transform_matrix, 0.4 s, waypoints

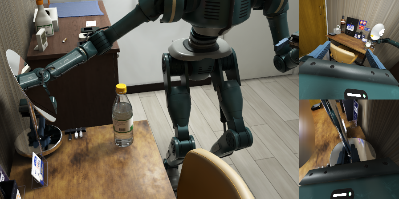R 366 -720 54, 88 -6 -46, -7 -100 0, 13. L 421 100 279, 49 -87 -7, -87 -48 -5, 110. Camera 1169 -540 670, -82 19 -55, 22 98 0
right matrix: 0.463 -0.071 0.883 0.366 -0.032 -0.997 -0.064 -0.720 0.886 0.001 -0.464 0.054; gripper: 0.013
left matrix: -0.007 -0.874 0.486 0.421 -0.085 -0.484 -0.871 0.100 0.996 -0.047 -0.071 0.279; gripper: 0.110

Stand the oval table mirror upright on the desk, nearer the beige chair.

right matrix: 0.457 -0.072 0.887 0.365 -0.031 -0.997 -0.065 -0.719 0.889 0.002 -0.458 0.062; gripper: 0.000
left matrix: -0.007 -0.874 0.486 0.421 -0.084 -0.484 -0.871 0.100 0.996 -0.047 -0.070 0.279
